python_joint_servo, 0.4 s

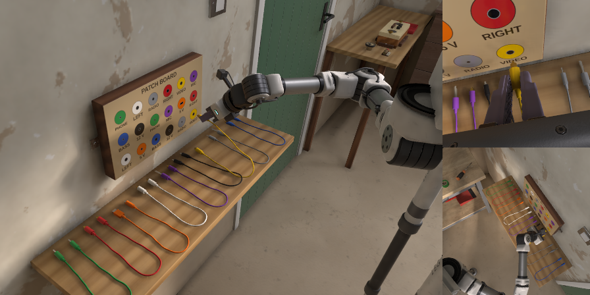R joints 79 81 -88 124 -136 72 -118, 780 -155 994, 70 -17 -69, -23 -97 0, 12. Torso joints 687. Base. Camera 417 737 1608, 26 -75 -61, -93 -36 5
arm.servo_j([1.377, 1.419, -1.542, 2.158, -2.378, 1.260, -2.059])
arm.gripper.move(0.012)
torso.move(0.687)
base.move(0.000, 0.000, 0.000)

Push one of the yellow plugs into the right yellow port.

arm.servo_j([1.373, 1.418, -1.543, 2.152, -2.381, 1.257, -2.059])
arm.gripper.move(0.000)
